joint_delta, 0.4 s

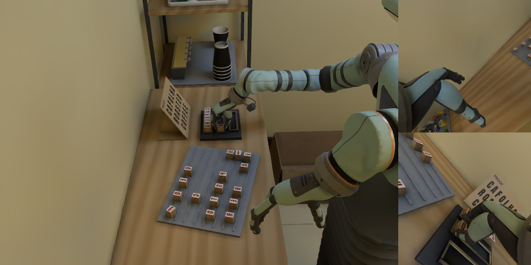R joints 13 51 -3 106 63 -77 42, 494 -389 39, 3 1 -100, 100 0 3, 8, tips 12 25 104, 13 54 105, 6 37 53. L joints 14 111 28 122 130 -94 73, 391 325 391, 0 0 -100, -100 0 0, 81, tips 13 10 103, 18 -89 104, 3 -89 105. Torso joints 239. Base. Camera 491 738 903, 6 -78 -62, -100 -3 -6

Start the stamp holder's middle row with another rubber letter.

R499501500503501498503504t500497500i500503500m500500500 L502498502501501496502500 B500500500
